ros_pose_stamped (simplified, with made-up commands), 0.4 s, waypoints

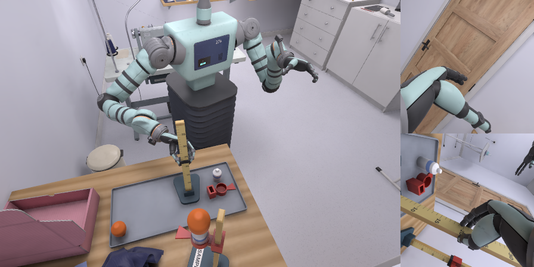R 478 -362 206, 89 -21 -40, 26 96 9, 16, tips 8 25 104, 18 51 105, 3 57 106. L 498 84 396, 61 -79 -5, -80 -61 -1, 81, tips 13 10 103, 18 -89 104, 3 -89 105. Base. Camera 870 -519 760, -61 35 -71, 51 86 -3
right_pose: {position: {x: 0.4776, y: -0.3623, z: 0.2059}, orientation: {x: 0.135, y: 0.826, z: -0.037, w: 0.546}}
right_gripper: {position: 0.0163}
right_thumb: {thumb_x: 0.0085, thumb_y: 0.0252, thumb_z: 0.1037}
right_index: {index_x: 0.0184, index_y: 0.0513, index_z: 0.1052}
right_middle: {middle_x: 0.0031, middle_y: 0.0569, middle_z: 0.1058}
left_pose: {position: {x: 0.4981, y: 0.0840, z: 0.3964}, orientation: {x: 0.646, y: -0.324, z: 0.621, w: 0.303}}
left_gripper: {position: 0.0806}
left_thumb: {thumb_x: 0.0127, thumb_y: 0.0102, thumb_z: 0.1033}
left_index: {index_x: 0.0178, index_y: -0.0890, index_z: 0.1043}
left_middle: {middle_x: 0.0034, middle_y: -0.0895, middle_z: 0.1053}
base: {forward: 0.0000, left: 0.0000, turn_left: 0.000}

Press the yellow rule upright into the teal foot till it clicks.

right_pose: {position: {x: 0.4741, y: -0.3610, z: 0.2086}, orientation: {x: 0.135, y: 0.825, z: -0.038, w: 0.548}}
right_gripper: {position: 0.0238}
right_thumb: {thumb_x: 0.0081, thumb_y: 0.0193, thumb_z: 0.1030}
right_index: {index_x: 0.0187, index_y: 0.0562, index_z: 0.1051}
right_middle: {middle_x: 0.0030, middle_y: 0.0617, middle_z: 0.1050}
left_pose: {position: {x: 0.4969, y: 0.0848, z: 0.3966}, orientation: {x: 0.646, y: -0.324, z: 0.621, w: 0.303}}
base: {forward: 0.0000, left: -0.0001, turn_left: 0.000}
